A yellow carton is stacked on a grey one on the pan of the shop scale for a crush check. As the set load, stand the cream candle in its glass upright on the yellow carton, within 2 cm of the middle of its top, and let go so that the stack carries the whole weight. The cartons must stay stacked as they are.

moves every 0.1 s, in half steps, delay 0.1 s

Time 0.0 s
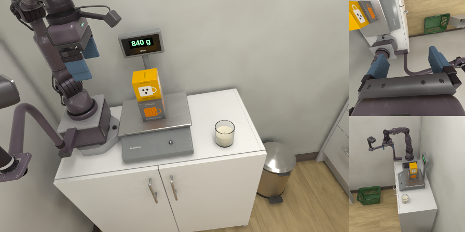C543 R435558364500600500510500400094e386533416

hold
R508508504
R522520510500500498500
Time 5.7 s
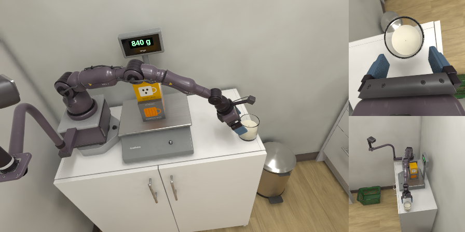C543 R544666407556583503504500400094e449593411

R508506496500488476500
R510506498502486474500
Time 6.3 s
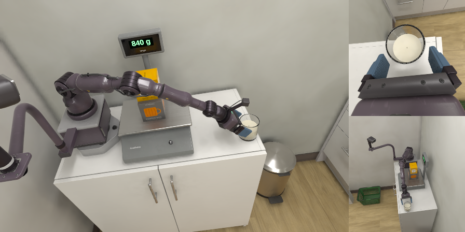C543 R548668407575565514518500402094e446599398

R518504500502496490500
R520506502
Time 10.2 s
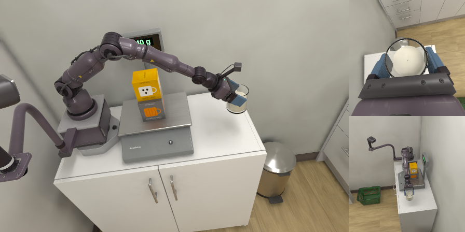C543 R541630416578562507509500400080e436562411

R458428532500496498500
R450426534500496500500
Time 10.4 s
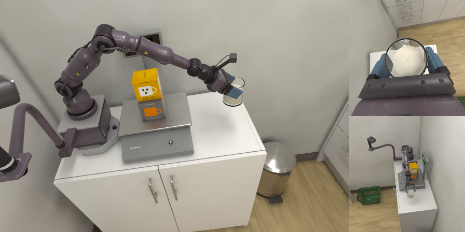C543 R537623419579561508511500401080e431556412

R444426534500496500500
R436426532500496500500
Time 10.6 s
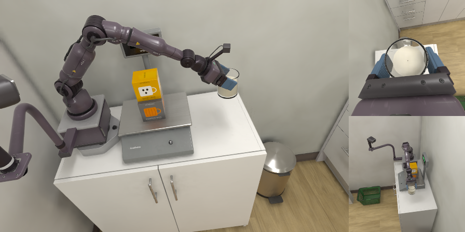C543 R531615423578562509512500401080e424549414

R430428528
R424432525
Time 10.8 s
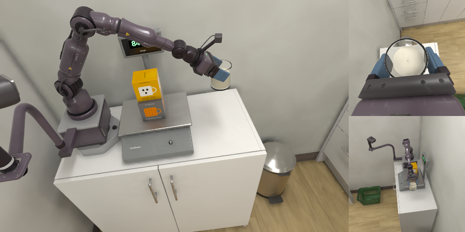C543 R523607426578561510513500401080e416543417

R418438523
R414444521
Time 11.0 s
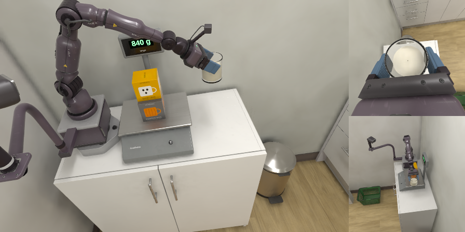C543 R515600429578561510513500401080e406538419

R414450517e406466533
R416458513e410474537
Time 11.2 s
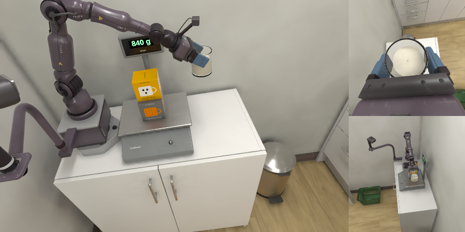C543 R505594431578562510513500401080e396534422

R424466511
R434474506500502500500
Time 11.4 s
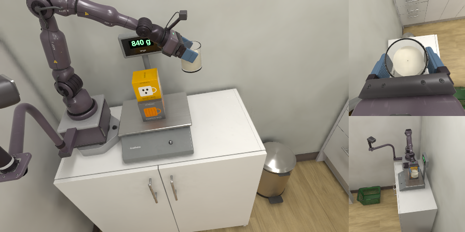C543 R496590432578561511513500401080e387532425

R432478504e428494505
R422482503500502500500e418498493
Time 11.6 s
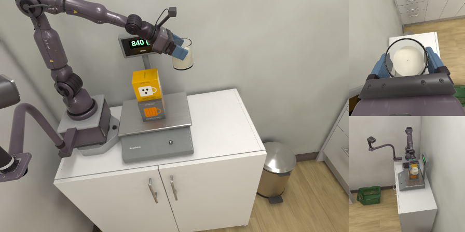C543 R489588433578562510513500401080e379532426

R416484503e412504487
R420490501500504500500e416510489
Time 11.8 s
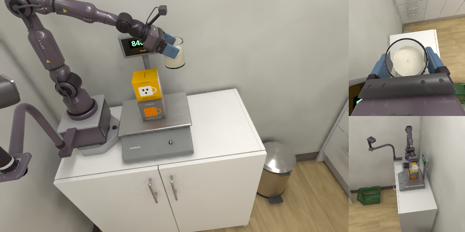C543 R481586433578561510512500401080e369532424

R426496501
R432500498
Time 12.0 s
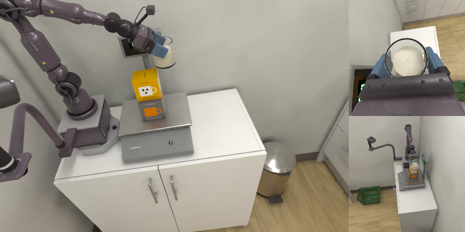C543 R472585434578561508511500401080e360533424

R440504498
R448506498500502500500
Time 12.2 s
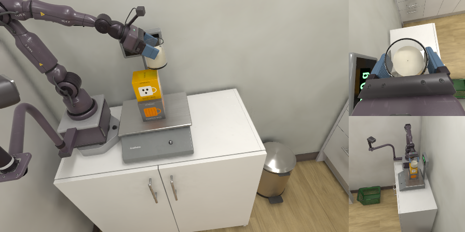C543 R465585433578561508511500401080e353535423

R454506498
R462506498
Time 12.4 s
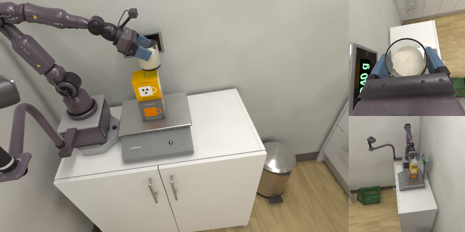C543 R459586433579561508510500400080e348537423

R470506500
R478504500
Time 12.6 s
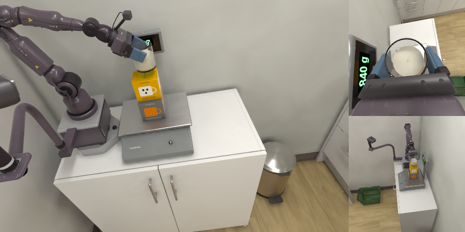C543 R456587433579561508510500400080e344539423

R486502500
hold
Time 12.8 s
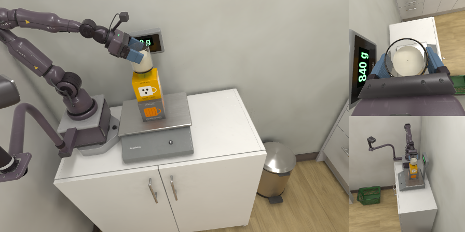C543 R453587433579561508510500400080e342540423

R498498500
hold
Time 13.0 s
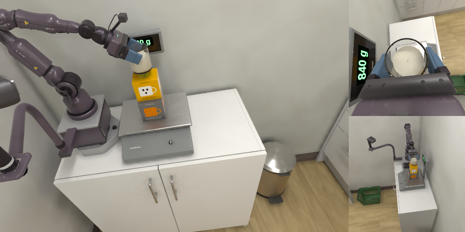C543 R453588433578562508510500400080e342540423

hold
R502512498
R504524496
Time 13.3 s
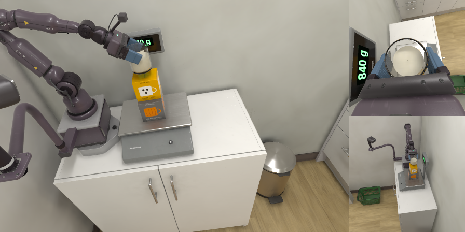C543 R453589433579561508510500400080e343540423

R504528496
R502524498
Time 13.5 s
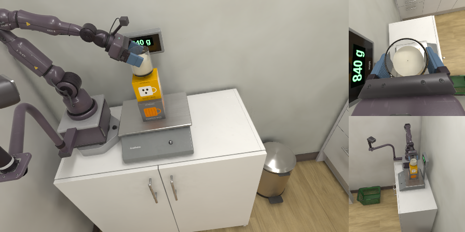C543 R454592433579561508510500400080e344539423

R500516500
R498510500
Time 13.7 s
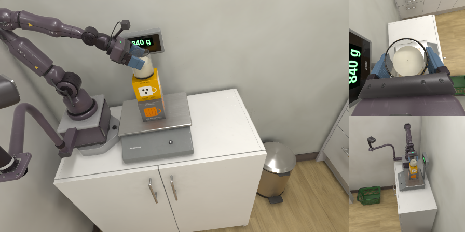C543 R454594433579561508510500400080e345538423

R500504500
R500502500
